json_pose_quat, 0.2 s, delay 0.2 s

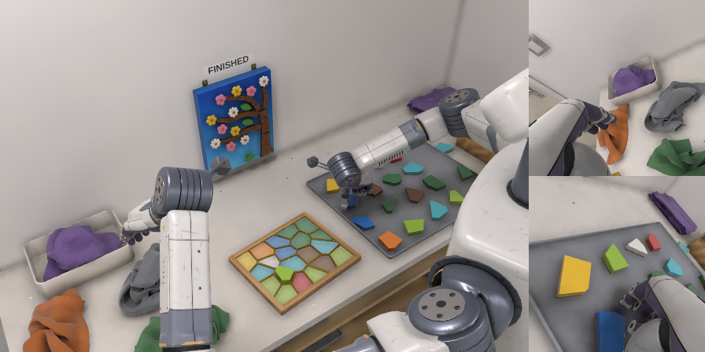R 519 -353 21, 0 -1 -100, 10 -100 1, 42, tips 15 8 124, 15 85 125, 6 44 74, -10 40 66, -22 39 59. L 564 284 358, 0 0 -100, -100 0 0, 96, tips 15 12 123, 21 -106 124, 4 -106 125, -12 -107 122, -28 -104 102. Base. Camera 13 650 1028, 49 -59 -63, -79 -61 -5
{"right": {"position": [0.519, -0.353, 0.021], "rotation": [0.003, 0.999, 0.049, 0.000], "gripper": 0.042, "thumb": [0.015, 0.008, 0.124], "index": [0.015, 0.085, 0.125], "middle": [0.006, 0.044, 0.074], "ring": [-0.010, 0.040, 0.066], "little": [-0.022, 0.039, 0.059]}, "left": {"position": [0.564, 0.284, 0.358], "rotation": [0.000, 0.707, -0.707, 0.000], "gripper": 0.096, "thumb": [0.015, 0.012, 0.123], "index": [0.021, -0.106, 0.124], "middle": [0.004, -0.106, 0.125], "ring": [-0.012, -0.107, 0.122], "little": [-0.028, -0.104, 0.102]}, "base": [0.000, 0.000, 0.000]}

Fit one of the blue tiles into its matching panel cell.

{"right": {"position": [0.519, -0.354, 0.021], "gripper": 0.031, "thumb": [0.015, 0.014, 0.124], "index": [0.015, 0.076, 0.125], "little": [-0.021, 0.039, 0.058]}}
